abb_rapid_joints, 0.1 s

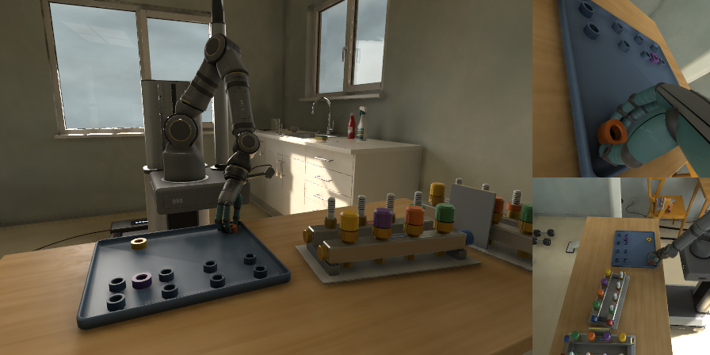R joints -73 25 -45 139 -51 25 128, 371 57 22, 0 0 -100, 65 -76 0, 27, tips 13 19 104, 20 59 106, 5 59 105. Torso joints 573. Base. Camera 1085 -155 307, -90 39 -21, 40 92 0
MoveAbsJ [-73.3,24.9,-44.9,139.1,-50.6,25.1,128.1], vmax, fine, tool0;
g_MoveTo 27.3;
Set_thumb [12.7,19.1,104.3];
Set_index [20.1,58.8,105.7];
Set_middle [5.2,59.1,105.1];
Set_torso [573.1];
Set_base [0.0,0.0,0.0];

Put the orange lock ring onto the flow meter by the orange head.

g_MoveTo 12.3;
Set_thumb [13.7,27.1,103.3];
Set_index [19.2,55.4,104.6];
Set_middle [5.0,54.6,104.2];
Set_base [0.0,0.1,0.0];
